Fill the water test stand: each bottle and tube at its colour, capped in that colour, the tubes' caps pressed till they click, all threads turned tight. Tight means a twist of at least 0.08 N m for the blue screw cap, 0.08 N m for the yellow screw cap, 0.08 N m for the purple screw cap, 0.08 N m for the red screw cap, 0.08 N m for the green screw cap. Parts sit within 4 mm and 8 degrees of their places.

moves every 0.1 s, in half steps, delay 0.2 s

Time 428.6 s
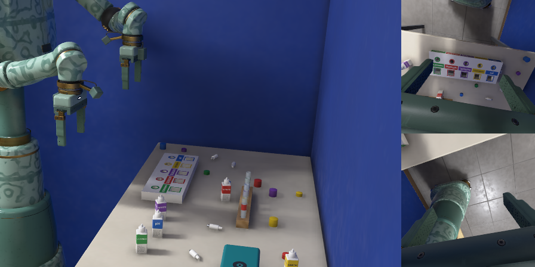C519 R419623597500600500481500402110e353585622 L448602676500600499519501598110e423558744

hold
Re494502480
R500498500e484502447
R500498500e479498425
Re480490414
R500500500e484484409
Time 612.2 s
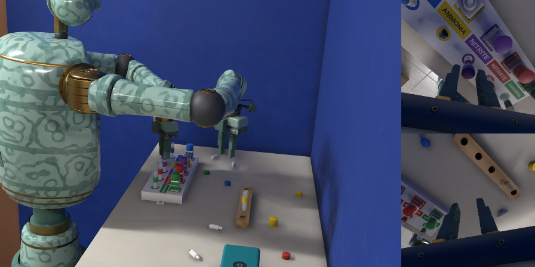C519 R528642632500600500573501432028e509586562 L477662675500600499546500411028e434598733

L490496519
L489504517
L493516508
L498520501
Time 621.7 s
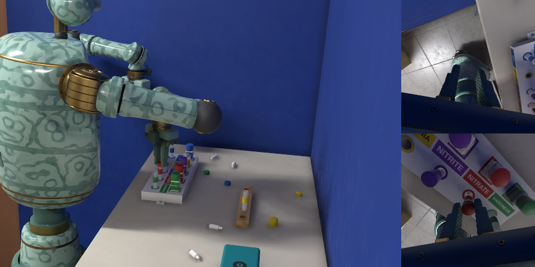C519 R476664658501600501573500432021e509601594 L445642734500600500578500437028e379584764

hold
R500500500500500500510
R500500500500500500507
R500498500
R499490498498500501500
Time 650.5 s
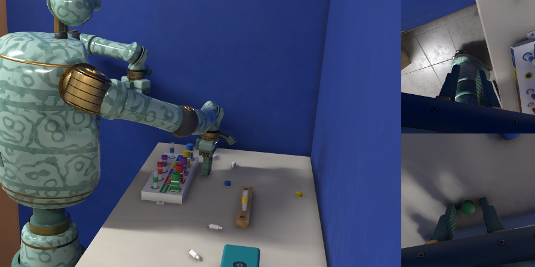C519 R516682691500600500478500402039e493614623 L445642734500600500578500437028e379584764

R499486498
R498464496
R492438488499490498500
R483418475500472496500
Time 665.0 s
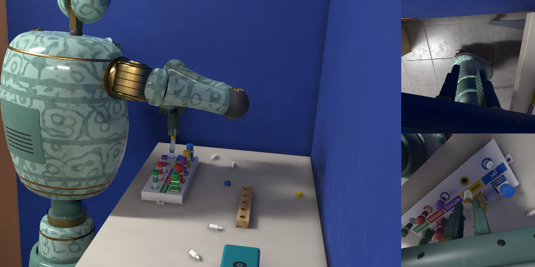C519 R482651693501600500554500584015e530605640 L417642754499600500591501459028e346584765

hold
hold
hold
R498506501
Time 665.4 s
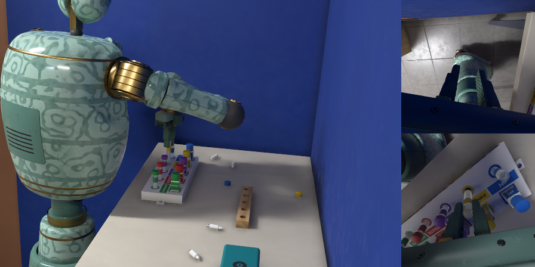C519 R480659693500600500554500584015e528612639 L417642754499600500591501459028e346584765

R498512501499500498500
R498516501
R499518498
R499522498
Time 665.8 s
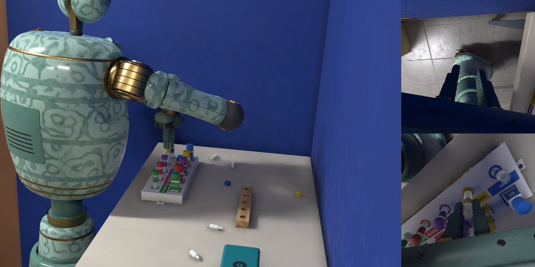C519 R480661693501600500554500584015e528613639 L417642754499600500591501460028e346584765

R500524500
R500520500
R499514498
R499508498
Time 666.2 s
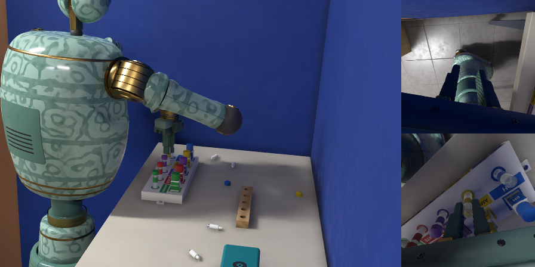C519 R480666693501600500554500584015e527616639 L417642754499600500591501460028e346584765

hold
hold
R500500500
hold
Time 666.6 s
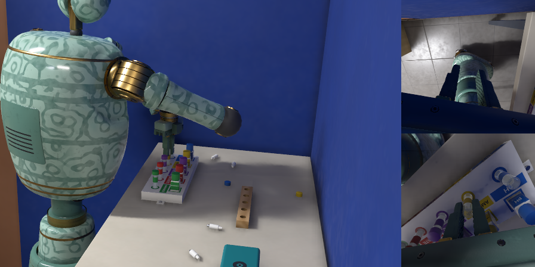C519 R480667693501600500554499584015e526617638 L417642754499600500591501460028e346584765

hold
hold
R499500498500500500525
hold
hold
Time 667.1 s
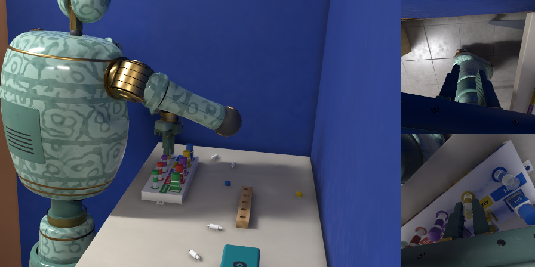C519 R480667693501600500554500584015e526617638 L417642754499600500591501459028e346584765

R500498500
R500496500
R500476500
R502452499500502500500
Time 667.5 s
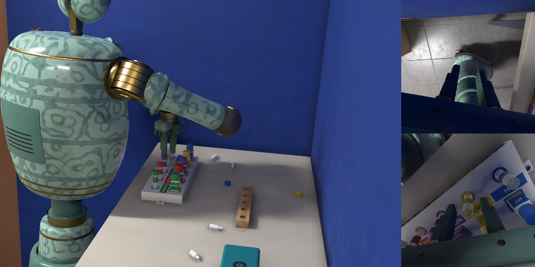C519 R480667693501600500554500584040e526617638 L417642754499600500591501459028e346584765

R523440493500516500500
R551442480500536500500
R581458469500568500500
R602478463500594500500
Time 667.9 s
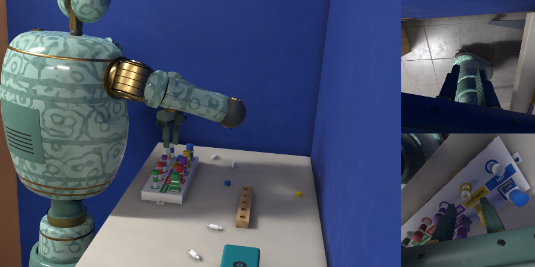C519 R484657692501600500562499579040e529610638 L417642754499600500591500459028e346584765

R613492462498606501500e520470404
R615502461498608501500e509480410
R614508459500588500500
R615510461502562499500
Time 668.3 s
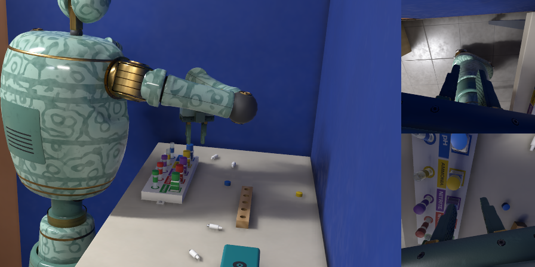C519 R507652684500600500598500518040e535601620 L417642754499600500591500460028e346584765

R613514462500532500500
R615518461
R612520460499500498500
R615522461
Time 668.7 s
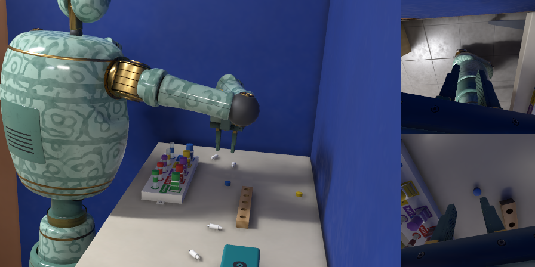C519 R532655675499600500597501477040e535597604 L417642754499600500591500460028e346584765

R613526462
R613528462
R609532464
R609534464
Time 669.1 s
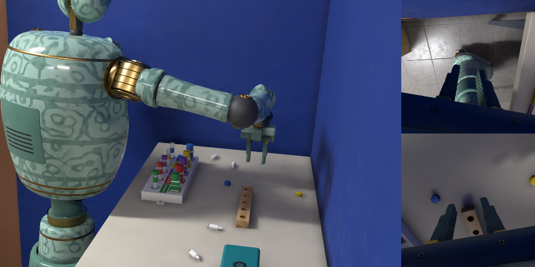C519 R558661666499600500597501477040e534598598 L417642754499600500591500460028e346584765

R607540463
R601546468
R577546476
R549542486
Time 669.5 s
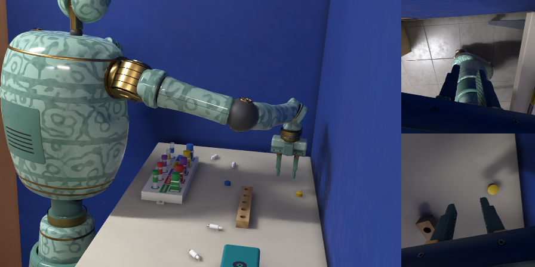C519 R582669657499600500597501477040e534601603 L417642754499600500591500460028e346584765

R522528495
hold
hold
hold
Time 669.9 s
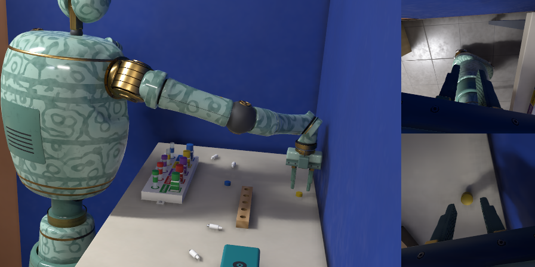C519 R592676653499600500597501477040e534606613 L417642754499600500591501459028e346584765

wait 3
R498500501
hold
hold
R501506502
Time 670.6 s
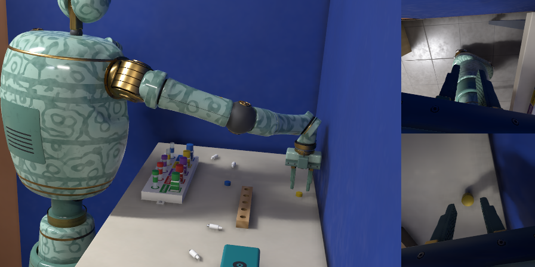C519 R591676654500600500598500478040e534606613 L417642754499600500591501459028e346584765

R499512503
R499518503
R501520502
R500516500
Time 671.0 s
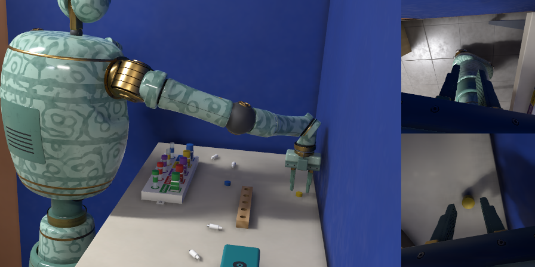C519 R591678654500600500598500478040e533607614 L417642754499600500591501459028e346584765

R500510500
R500504500
hold
hold
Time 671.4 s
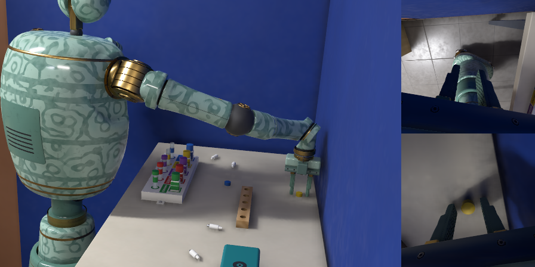C519 R592682655500600500598500478040e533609616 L417642754499600500591501459028e346584765

R499500498500500500460
hold
hold
hold
R498494501
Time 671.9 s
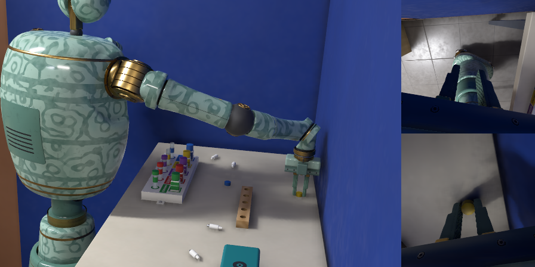C519 R592682655500600500598500478021e533609616 L417642754499600500591501460028e346584765

R487474505
R467452510
R436442520
R406442528
R390448532501500502500e500466448
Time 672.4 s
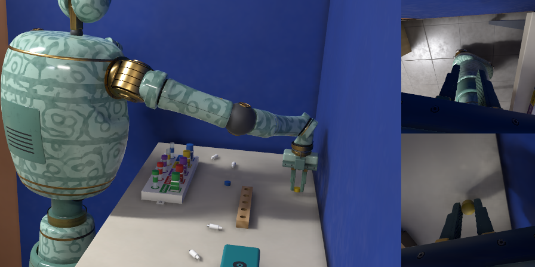C519 R588676656501600500598499478021e534606610 L418642754499600500591501460028e346584765

R385456535
R384464537
R382468537
R382472537
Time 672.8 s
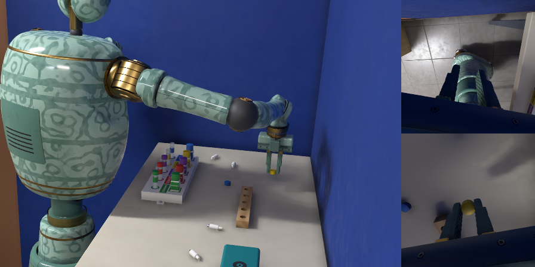C519 R566665663501600500598499478021e533599599 L417642754499600500591501460028e346584765

R382476538
R381478539503494501500
R381480539505484502500
R380484542512472501500
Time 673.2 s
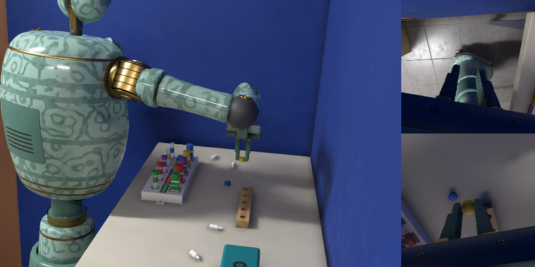C519 R540659671501600500598499478021e534598599 L417642754499600500591501460028e346584765

R378486543518460500500
R378488543522450502500
R376492544523442506500
R380500542522446507500
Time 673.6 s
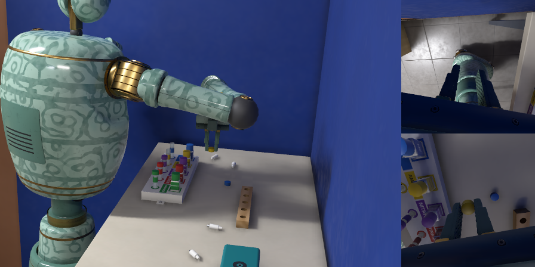C519 R514656681501600509600499498021e534601607 L417642754499600500591501459028e346584765

R385506539520454508500
R412516530514468506500
R442524519509480504500
R472516508505490502500
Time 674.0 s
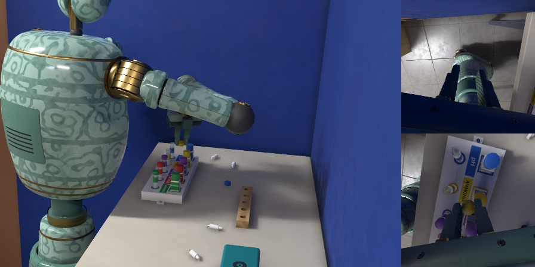C519 R488655690491597523593500537021e533608618 L417642754499600500591501460028e346584765

hold
hold
hold
R500500500
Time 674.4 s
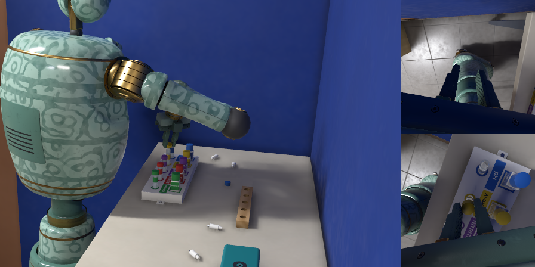C519 R480659693487596526589499546021e531613621 L417642754499600500591501459028e346584765

hold
R502500499
hold
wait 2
R500502500
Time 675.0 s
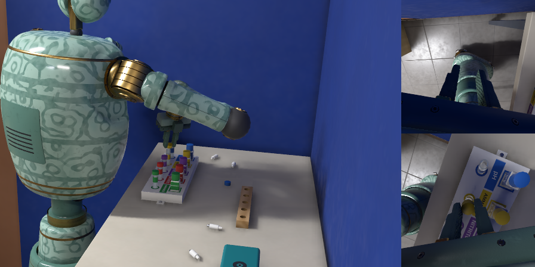C519 R481659693487596526589499546021e531613621 L417642754499600500591501460028e346584765

R499506498
R497510499
R497508499
R500506500
R498504501
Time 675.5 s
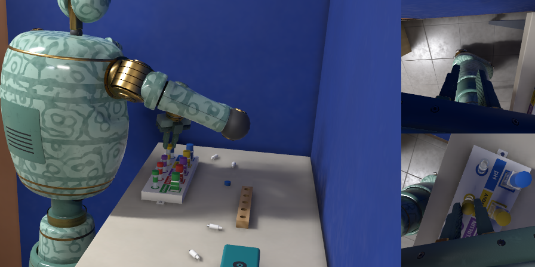C519 R480660693487596526589499546021e531614621 L417642754499600500591501460028e346584765

R497502504
R499502503
R500504500495500498500
R499506498482500491500
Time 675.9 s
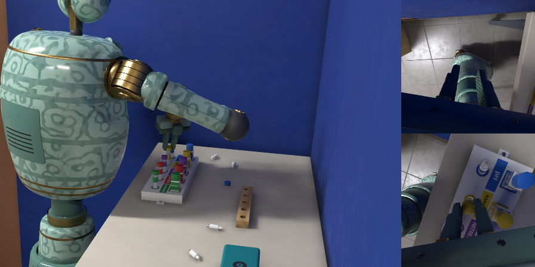C519 R480662693487596526589499546021e530615621 L417642754499600500591501460028e346584765

R499506498470500486500
R500504500466500482500
R500504500471500483500
R500506500484500490500
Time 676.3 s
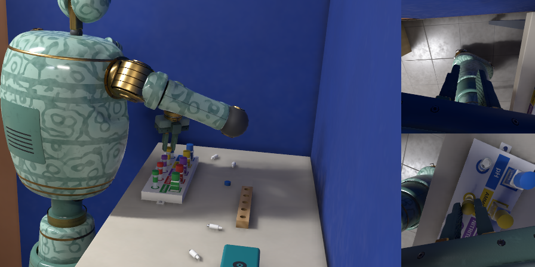C519 R480663693493599514589500546021e530613630 L417642754499600500591501460028e346584765

R499508498
R499498498501500502500
R499498498501500502500
R500500500
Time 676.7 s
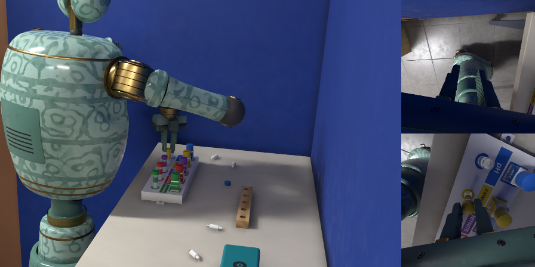C519 R480664693501600500589499546021e529610640 L417642754499600500591501459028e346584765

hold
hold
hold
R500500500500500500510
R499500498500500500507
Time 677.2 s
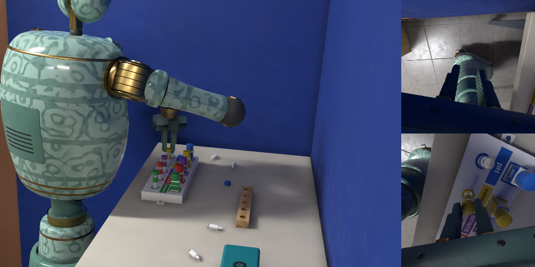C519 R480663693500600500589500546021e529610639 L417642754499600500591501460028e346584765

hold
hold
hold
hold
R500496500
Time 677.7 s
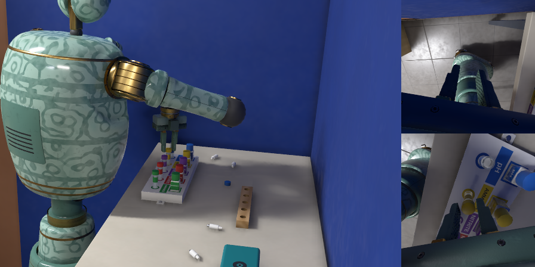C519 R480664693500600500589500546028e529610639 L417642754499600500591501460028e346584765

R500490500499500498500
R499484498
R493482495
R486488491
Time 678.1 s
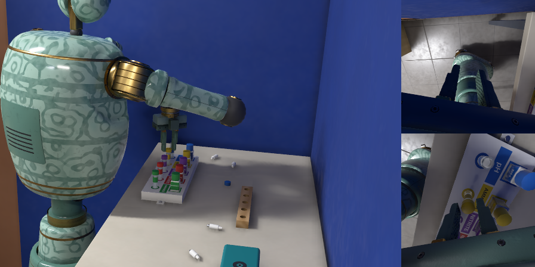C519 R480663693500600500589500545028e529609640 L417642754499600500591501460028e346584765

R480496488
R481502490
R487510493
R496518497
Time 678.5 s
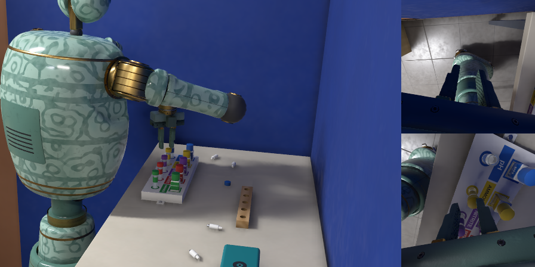C519 R478660692501600500589500545028e529607641 L417642754499600500591501460028e346584765

R499522498
R501528497
hold
hold
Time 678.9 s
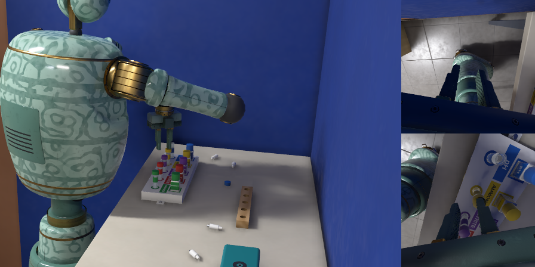C519 R476661691502600501589498545028e528608642 L417642754499600500591500459028e346584765

hold
R501498497496500505512
R506472495
R534456487
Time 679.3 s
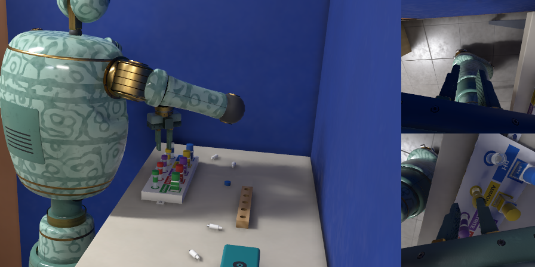C519 R476661691502600501589498545029e528608642 L417642754499600500591500460028e346584765

R563458474
R590476465e526486410
R609498459
R616514458
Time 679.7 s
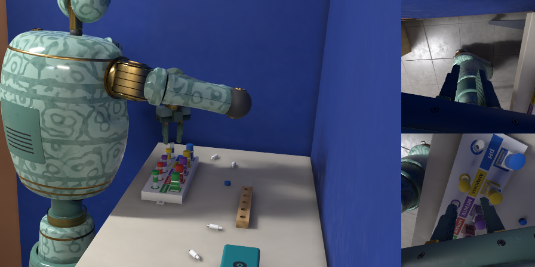C519 R486653687500600500589500546040e532602635 L417642754499600500591500460028e346584765

R611524458
R608534460
R606544461
R598558463
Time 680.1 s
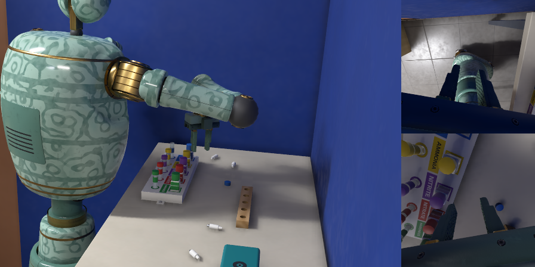C519 R511657678499600499589501545040e535601612 L417642754499600500591500460028e346584765

R583568468
R552564480
R524552490
R508530498
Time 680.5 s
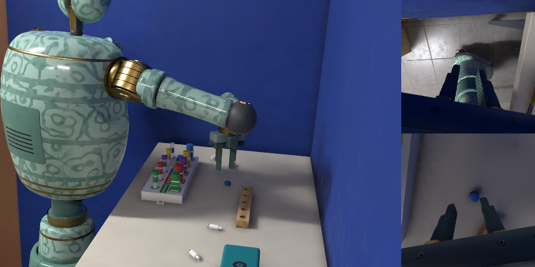C519 R531671670500600499589501545040e533603599 L417642754499600500591500460028e346584765

R500510500
hold
hold
hold
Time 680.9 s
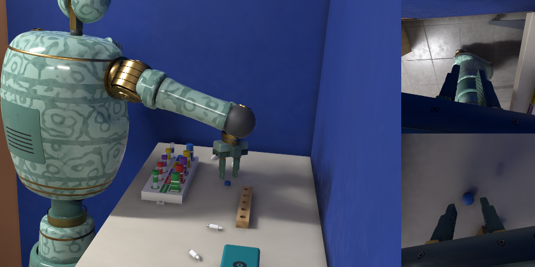C519 R533676669500600499589500545040e532605599 L417642754499600500591501460028e346584765

hold
R498498501
hold
hold
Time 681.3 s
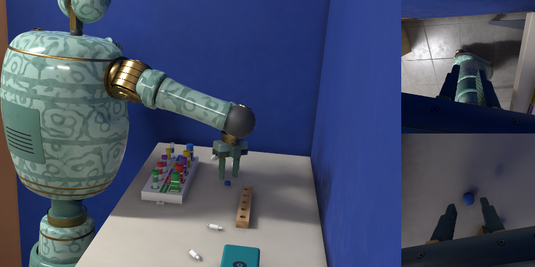C519 R533676669500600499589500545040e532605599 L417642754499600500591501459028e346584765

hold
hold
hold
R500506500
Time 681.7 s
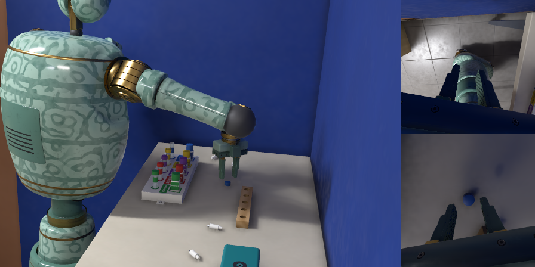C519 R533676669500600499589500545040e532605599 L417642754499600500591501459028e346584765

R499514503
R499520503
R499524503
R500520500
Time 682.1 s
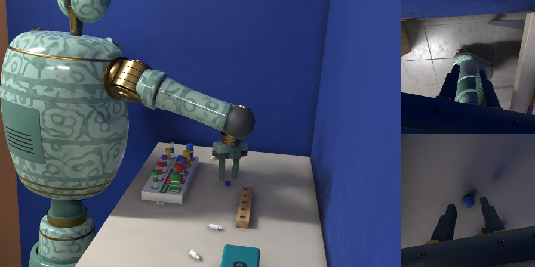C519 R533678670500600499589500545040e532606599 L417642754499600500591501460028e346584765

R500512500
hold
hold
hold
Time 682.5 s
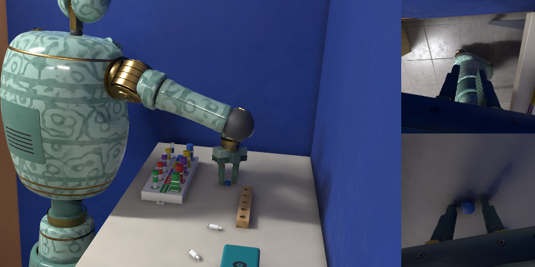C519 R533682670500600499589500546040e532608600 L417642754499600500591501460028e346584765

hold
hold
R501500497
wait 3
R499498498502500499460
hold
hold
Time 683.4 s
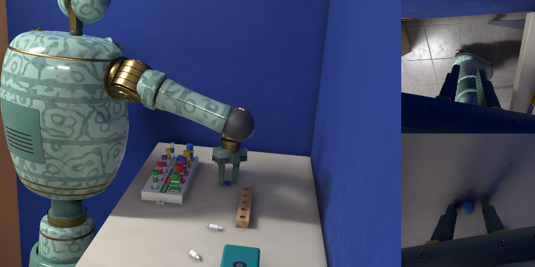C519 R533682670500600499589500545040e532608600 L417642754499600500591501460028e346584765

hold
R496486502
R494462505
R481438515
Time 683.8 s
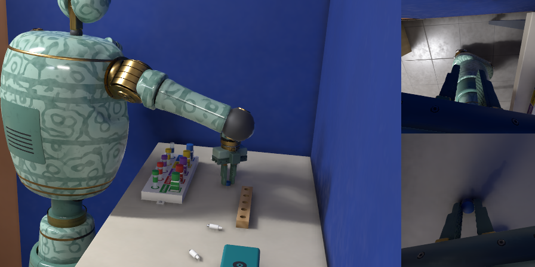C519 R533682670501600500589499546021e532607600 L417642754499600500591501460028e346584765

R459422530501500502500
R440424545505500504500
R426438557508500507500
R417452566513498507500
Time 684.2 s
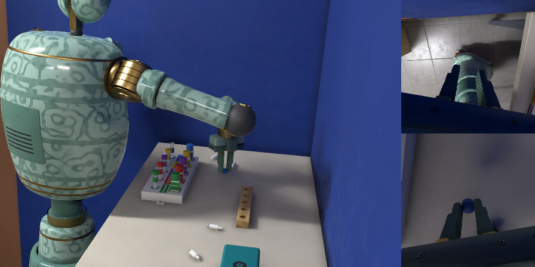C519 R528669673500600501589499545021e533604601 L417642754499600500591501460028e346584765

R411464571516498510500
R408474570519500510500
R408482570519500510500
R409490572518500509500
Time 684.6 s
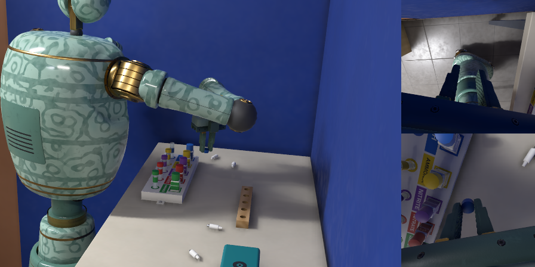C519 R510658688495599510589500546021e534604613 L417642754499600500591501460028e346584765

R411498571515500508500
R424508557513500507500
R446516539507500505500
R471514522504500503500
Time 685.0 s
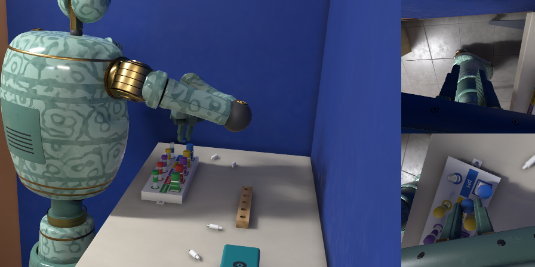C519 R490656704489597522589500546021e532610628 L417642754499600500591501459028e346584765

R488508508
hold
hold
hold
